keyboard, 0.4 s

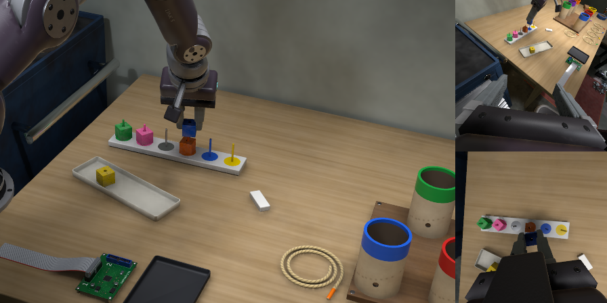R -31 686 1180, 2 91 41, 100 0 -6, 24. L -454 607 1035, 78 60 18, 24 -2 -97, 94. Camera 782, 3 54 84, 100 -6 0

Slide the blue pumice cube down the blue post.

R> d37 f2 w9 e12 x5
